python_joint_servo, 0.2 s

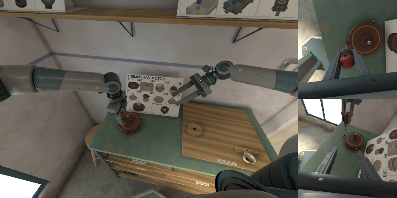R joints 86 80 -95 113 -48 51 -66, 511 -298 1150, 13 77 -62, 99 -17 0, 60. L joints 97 16 -109 105 -89 72 -31, 540 9 1047, 0 0 -100, 88 -47 0, 33. Torso joints 858. Base. Camera 134 -27 1586, 68 -21 -70, -29 -96 0
right.servo_j([1.494, 1.390, -1.653, 1.980, -0.839, 0.894, -1.154])
right.gripper.move(0.060)
left.servo_j([1.686, 0.285, -1.902, 1.836, -1.548, 1.252, -0.534])
left.gripper.move(0.033)
torso.move(0.858)
base.move(0.000, 0.000, 0.000)

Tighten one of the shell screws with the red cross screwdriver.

right.servo_j([1.492, 1.389, -1.654, 1.979, -0.839, 0.893, -1.156])
left.servo_j([1.690, 0.282, -1.908, 1.835, -1.543, 1.250, 0.093])
left.gripper.move(0.023)
